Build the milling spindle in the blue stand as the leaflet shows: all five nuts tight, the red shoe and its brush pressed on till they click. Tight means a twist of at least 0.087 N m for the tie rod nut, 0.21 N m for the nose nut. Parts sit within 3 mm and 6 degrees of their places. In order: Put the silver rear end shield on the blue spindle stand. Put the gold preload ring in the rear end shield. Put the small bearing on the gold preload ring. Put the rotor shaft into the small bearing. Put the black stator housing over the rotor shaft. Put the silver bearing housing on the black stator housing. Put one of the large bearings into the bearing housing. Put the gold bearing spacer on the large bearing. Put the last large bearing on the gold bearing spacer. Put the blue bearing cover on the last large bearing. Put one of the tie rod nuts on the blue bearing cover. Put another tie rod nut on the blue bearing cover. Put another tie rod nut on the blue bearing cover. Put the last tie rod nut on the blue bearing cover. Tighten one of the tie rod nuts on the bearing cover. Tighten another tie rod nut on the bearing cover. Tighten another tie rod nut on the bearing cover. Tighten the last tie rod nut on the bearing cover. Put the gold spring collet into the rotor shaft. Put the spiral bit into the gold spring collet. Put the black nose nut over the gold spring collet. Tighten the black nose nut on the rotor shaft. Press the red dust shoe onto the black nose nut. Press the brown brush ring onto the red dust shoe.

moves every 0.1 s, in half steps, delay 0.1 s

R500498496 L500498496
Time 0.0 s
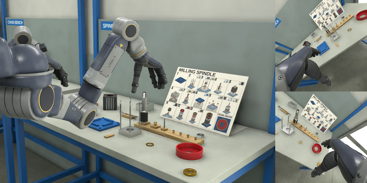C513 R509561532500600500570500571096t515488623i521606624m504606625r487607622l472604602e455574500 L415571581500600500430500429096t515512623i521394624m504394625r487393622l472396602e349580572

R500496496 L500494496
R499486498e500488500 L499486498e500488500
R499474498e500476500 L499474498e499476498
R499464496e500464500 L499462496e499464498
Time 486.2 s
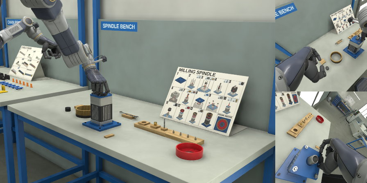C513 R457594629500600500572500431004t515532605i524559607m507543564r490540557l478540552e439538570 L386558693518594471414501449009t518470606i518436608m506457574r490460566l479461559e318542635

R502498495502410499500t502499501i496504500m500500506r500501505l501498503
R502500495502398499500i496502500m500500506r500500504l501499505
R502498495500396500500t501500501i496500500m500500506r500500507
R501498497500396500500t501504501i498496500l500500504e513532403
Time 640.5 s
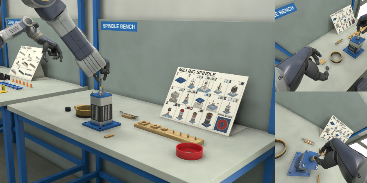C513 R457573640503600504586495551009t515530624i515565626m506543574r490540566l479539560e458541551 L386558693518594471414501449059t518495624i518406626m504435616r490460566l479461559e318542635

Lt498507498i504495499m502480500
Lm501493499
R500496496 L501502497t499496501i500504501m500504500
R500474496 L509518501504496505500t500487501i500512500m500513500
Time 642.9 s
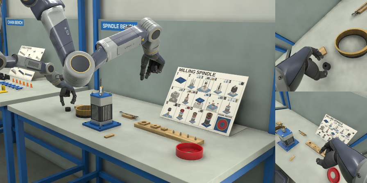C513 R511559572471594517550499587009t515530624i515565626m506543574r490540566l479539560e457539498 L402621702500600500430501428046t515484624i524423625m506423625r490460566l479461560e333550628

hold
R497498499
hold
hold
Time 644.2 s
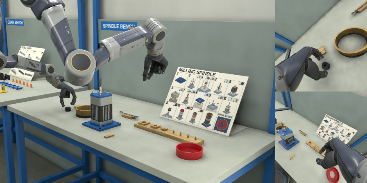C513 R512559571470594517549500587009t515530624i515565626m506543574r490540566l479539560e457539498 L402625702500600500430500429046t515484624i524423625m506423625r490460566l479461560e334549628

L497528499
L497514499
hold
hold
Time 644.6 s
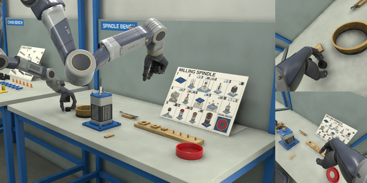C513 R512559571470594517549500587009t515530624i515565626m506543574r490540566l479539560e457539498 L402629702499600500430499428046t515484624i524423625m506423625r490460566l479461560e335549630

Lt500496500i500504500m500504500
Lt500495500i500505500m500505500
Lt500495500i500505500m500505500
Lt500496500i500505500m500505500
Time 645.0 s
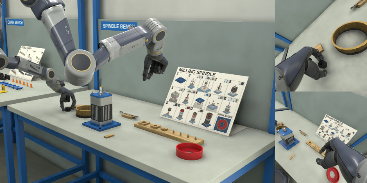C513 R512559571470594517549500587009t515530624i515565626m506543574r490540566l479539560e457539498 L402629702499600500430499428038t515480624i524427625m506427625r490460566l479461560e335549630

Lt500496500i500505500m500505500
Lt500496500i500505500m500505500
Lt500496500i500505500m500505500
Lt500496500i500505500m500505500
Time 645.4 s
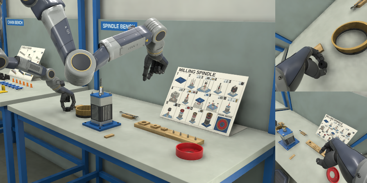C513 R512559571470594517549500587009t515530624i515565626m506543574r490540566l479539560e457539498 L402629702499600500430499428029t515476624i524432625m506432625r490460566l479461560e335549630

Lt499500500i500505500m500500499
Lt500498500i500501500m500501500
Lt500492498i499502499m500503499r500500499l500500499
Lt501487497i499503499m500506499r500500497l500500497
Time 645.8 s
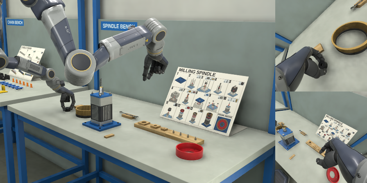C513 R512559571470594517549500587009t515530624i515565626m506543574r490540566l479539560e457539498 L402629702499600500430499428027t515476625i524435626m506433626r490460566l479461560e335549630

Lt501489498l501500497
Lt501490498i499505499m500506498r500500497
Lr500500497l501499497
L498500501t501490498r500500497
Lt501489498r500500497
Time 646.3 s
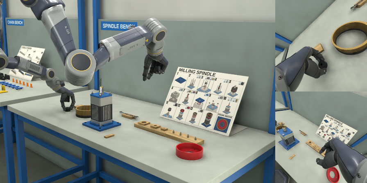C513 R512559571470594517549500587009t515530624i515565626m506543574r490540566l479539560e457539498 L402629702499600500430499428025t515474624i524435626m507434626r490460563l479461556e335549630

Lr500500497l500500498
Lt501488497l500500498
Lr500499497l500500498
Li499505498m499506498l500499498
L497490499i499506498
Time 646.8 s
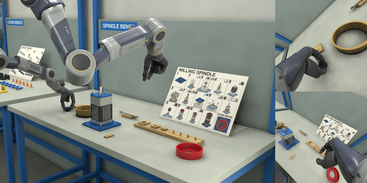C513 R512559571470594517549500587009t515530624i515565626m506543574r490540566l479539560e457539498 L402629702499600500430499428025t515474624i523435625m506434625r490459558l479460552e335549630

L497476499t501488497r499499499
L498464501m500507498l500499499e488500496
L497462499t501487497r500499499
L497470499r500498499
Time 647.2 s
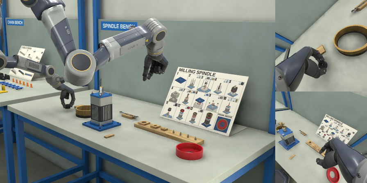C513 R512559571470594517549500587009t515530624i515565626m506543574r490540566l479539560e457539497 L402623702499600500430500428025t515474624i523435625m506434626r490459557l478458551e333549628

L499486498m500507497
hold
hold
L497498499
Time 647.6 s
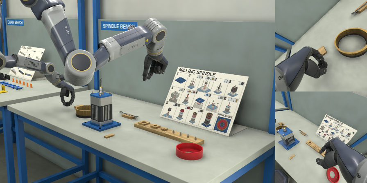C513 R512559571470594517549500587009t515530624i515565626m506543574r490540566l479539560e457539498 L402621702499600500430499428025t515474624i523435625m506434625r490457556l478458551e333549628

hold
Le493494509
L499498498e480484527
Le472476538
Le470470545
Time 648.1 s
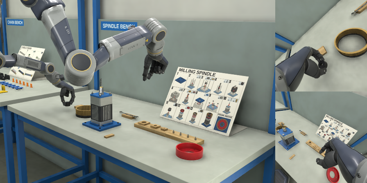C513 R512559571470594517549500587009t515530624i515565626m506543574r490540566l479539560e457539498 L402621702499600500430499429025t515474624i523435625m506434625r490457556l478458551e331548630

L498498501499500498500e473466548
Lt500487497e478462549
Le482460549
Le487458550
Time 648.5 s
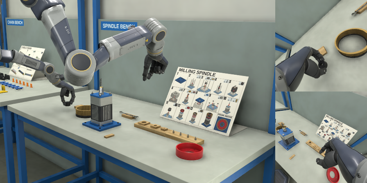C513 R512559571470594517549500587009t515530624i515565626m506543574r490540566l479539560e457539498 L402621702500600500430500428025t515474624i523435625m506434625r490457556l478458551e324539643

L499500496e493456550
Le499454549
L499498498e505454547
Le511456545
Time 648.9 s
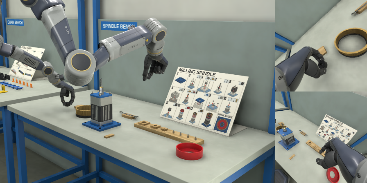C513 R512559571470594517549500587009t515530624i515565626m506543574r490540566l479539560e457539497 L402621702500600500430500428025t515474624i523435625m506434625r490457556l478458551e323530653

Le515458541
Le518460538
Le518464532
hold
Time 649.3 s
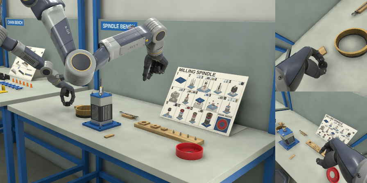C513 R512559571470594517549500587009t515530624i515565626m506543574r490540566l479539560e457539497 L402621702500600500430500428025t515474624i523435625m506434625r490457556l478458551e325523659

hold
hold
L513482482e498498501
L527464464e492500496
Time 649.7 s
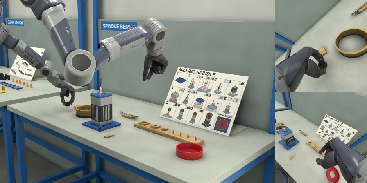C513 R512559571470594517549500587009t515530624i515565626m506543574r490540566l479539560e457539497 L402621702500600500430500428025t515474624i523435625m506434625r490457556l478458551e326521661

L541448450e492502496
L552438440e499502498
L555434435e507500502
L556434434e517500506
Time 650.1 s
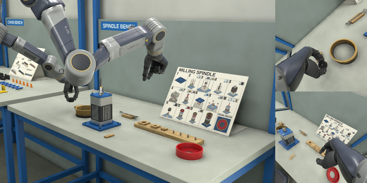C513 R512559571470594517549500587009t515530624i515565626m506543574r490540566l479539560e457539497 L410611692500600500430500428025t515474624i523435625m506434625r490457556l478458551e324521660

L557434436e525500510
L557432436e535498513
L556432434e541496512
L556434434e550494513
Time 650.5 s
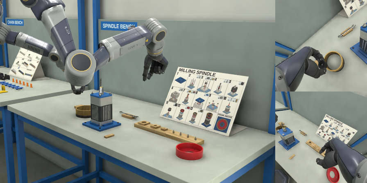C513 R512559571470594517549500587009t515530624i515565626m506543574r490540566l479539560e457539497 L425595677500600500430500428025t515474624i523435625m506434625r490457556l478458551e331521662

L555434435e558494512
L555432435e564492512
L556432434e572490509
L556434434e577488507
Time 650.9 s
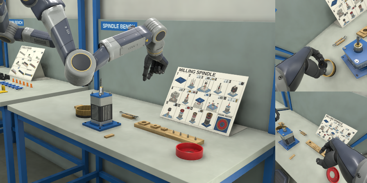C513 R512559571470594517549500587009t515530624i515565626m506543574r490540566l479539560e457539497 L437580662500600500430500428025t515474624i523435625m506434625r490457556l478458551e344519664

L555434437e582484503
L555432437e585480498
L555432435e587476493
L552440438e585478487
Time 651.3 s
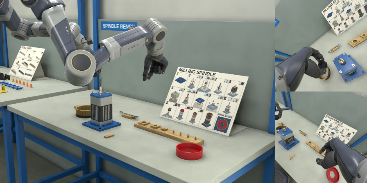C513 R512559571470594517549500587009t515530624i515565626m506543574r490540566l479539560e457539498 L450565648500600500430500428025t515474624i523435625m506434625r490457556l478458551e362515664

L536478454e561490486
L520518473
L507536491
L499536498
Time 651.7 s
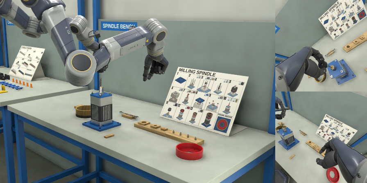C513 R512559571470594517549500587009t515530624i515565626m506543574r490540566l479539560e457539497 L458563640500600500430500428025t515474624i523435625m506434625r490457556l478458551e371515661

L496522500
hold
hold
hold
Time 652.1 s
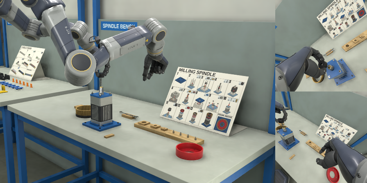C513 R512559571470594517549500587009t515530624i515565626m506543574r490540566l479539560e457539497 L458567640500600500430500428025t515474624i523435625m506434625r490457556l478458551e370517661

hold
L496500501
L496504501
L496510501
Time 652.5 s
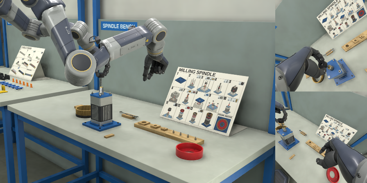C513 R512559571470594517549500587009t515530624i515565626m506543574r490540566l479539560e457539497 L458567640500600500430500428025t515474624i523435625m506434625r490457556l478458551e370517661

L497512499
L497510499t499487497
hold
hold
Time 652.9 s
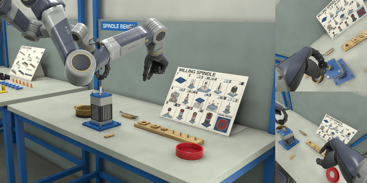C513 R512559571470594517549500587009t515530624i515565626m506543574r490540566l479539560e457539497 L458570640500600500430500428025t514474624i523435625m506434625r490457556l478458551e370518660

hold
hold
hold
L494498502
Lt502487497m500508497
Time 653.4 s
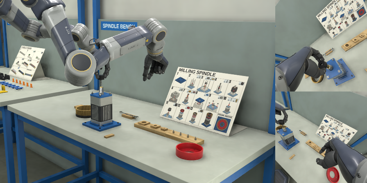C513 R512559571470594517549500587009t515530624i515565626m506543574r490540566l479539560e457539497 L458570640500600500430500428024t514474624i523435625m506434625r490457556l478458551e370518660

hold
hold
L496518500
L496538500e500510494
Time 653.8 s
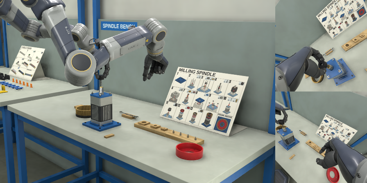C513 R512559571470594517549500587009t515530624i515565626m506543574r490540566l479539560e457539497 L458570640500600500430500428025t514474624i523435625m506434625r490457556l478458551e370518660

L497544499
L498540501
L496534500
L496524500
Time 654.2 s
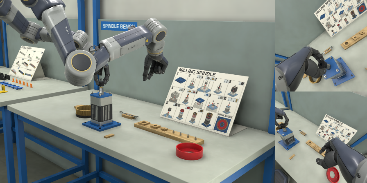C513 R512559571470594517549500587009t515530624i515565626m506543574r490540566l479539560e457539497 L457580640500600500430499428025t514474624i523435625m506434625r490457556l478458551e369522658

L496512500
hold
hold
hold
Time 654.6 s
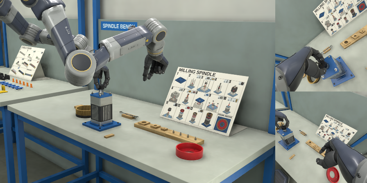C513 R512559571470594517549500587009t515530624i515565626m506543574r490540566l479539560e457539497 L457582640500600500430500428024t515474624i523435625m506434625r490457556l478458551e369523658

L497500499500542500500e477478524
L497500499500586500500
L493500498500598500500e460438547
L492500496500592500500
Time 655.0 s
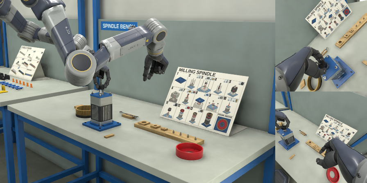C513 R512559571470594517549500587009t515530624i515565626m506543574r490540566l479539560e457539498 L458582640499600500408499461024t515474624i523435625m506434625r490457556l478458551e362514665

L495500498499578498500
L495500498497562499500
L496498500500554500500
L496498500500550500500
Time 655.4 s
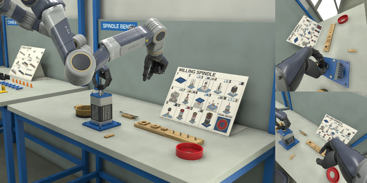C513 R512559571470594517549500587009t515530624i515565626m506543574r490540566l479539560e457539497 L457582640499600500401499515024t515474624i523435625m506434625r490457556l478458551e364501670

L496500500500552500500
L497500499499556498500
L497498499499560498500e504560477
L496498500500564500500e517562470
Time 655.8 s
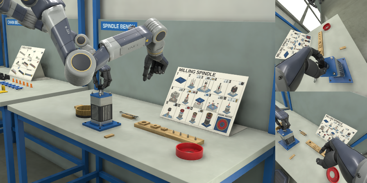C513 R512559571470594517549500587009t515530624i515565626m506543574r490540566l479539560e457539497 L457582640500600501415500552024t515474624i523435625m506434625r490457556l478458551e364508667

L495500498500578500500
L495500498500586500500t500490498i500505499m500506498
L495500498500560500500t500497500i500502500m500502500
L495498498500526500500t500501500i500499500m500499500
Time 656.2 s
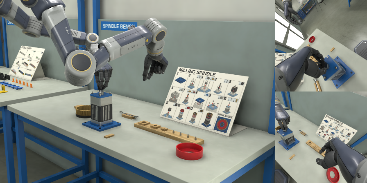C513 R512559571470594517549500587009t515530624i515565626m506543574r490540566l479539560e457539497 L457582640500600500455500589025t515474625i524435625m506434625r490457556l478458551e375513661

L496498500500506500500t500502500i500497500m500498500
L496500500500492500500t500502500i500496500m500496500
L496500500500470500500t500503500i500495500m500496500e474502510
L498500501502448499500t500503500
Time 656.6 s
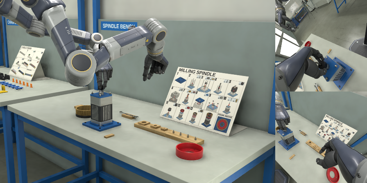C513 R512559571470594517549500587009t515530624i515565626m506543574r490540566l479539560e457539497 L457582639500600500458500591030t515477625i524433625m506432625r490457556l478458551e375513661

L498498501502434499500i500497500m500498500r500501502l500501501e446494522
L498498501500426500500t500501500r500503503l500502504e452478526
L498498501499424498500r500502506l500501503
R497498499 L497498499499430498500t500499500m501499500r500501504l501501505
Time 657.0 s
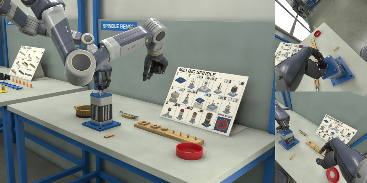C513 R512559571470594517549500587009t515530624i515565626m506543574r490540566l479539560e457539497 L457583640499600501418499557036t515480625i524428625m506428625r490459558l478460553e363509667

L497498497500438500500r500500503e485494506
L499498496500440500500r500500502l500500503e481534490
L499500498499436498500r500500502l500500502e478566474
L498498501499432498500r500500502l500500502
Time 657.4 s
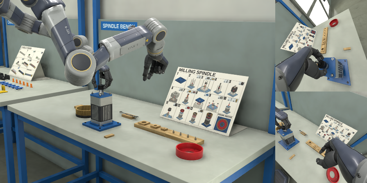C513 R512559571470594517549500587009t515530624i515565626m506543574r490540566l479539560e457539497 L457583639499600500401499513036t515479625i524428625m507428625r490460563l478460557e358515666

L499498503500428500500r500500502
L499498503500416500500r500500502
L499500503503402501500l500501501e542556446
L499500503503394501500r500500501
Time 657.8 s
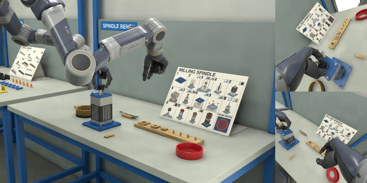C513 R512559571470594517549500587009t515530624i515565626m506543574r490540566l479539560e457539497 L457582639500600499407500464036t515479625i524428625m507428625r490460565l478460559e359525659

L499500503503392501500t500496500i500502500m500503500e580526445
L496502501501394502500t500494500i500505500m500505500
L494500502501394502500t500494500m500505500l501500500e592500442
L494500502501392502500t500499500i500505500m500505500
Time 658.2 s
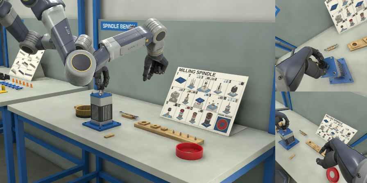C513 R512559571470594517549500587009t515530624i515565626m506543574r490540566l479539560e457539497 L458582640501600499469500405030t515476625i524431625m507431625r490460566l478461560e378532644

L494500502501396502500i500505500m500505500
L493500498501430502500i500505500m499500500
L495500498501472502500t501492498i500501499m500501499
Lt502487497i499502499m500503498r500500498l500500498
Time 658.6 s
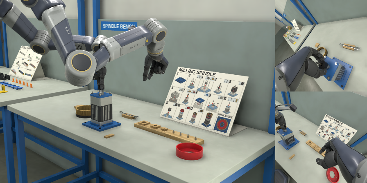C513 R512559571470594517549500587009t515530624i515565626m506543574r490540566l479539560e457539497 L457582640500600500530500405028t514477625i524435626m506433626r490460566l479461560e390530635

Lt502486497m500505498r500500497
Lt501489498i499504499l501500497
L496498500r500500497
L496498500500502500500i499505499r500500497l501499497
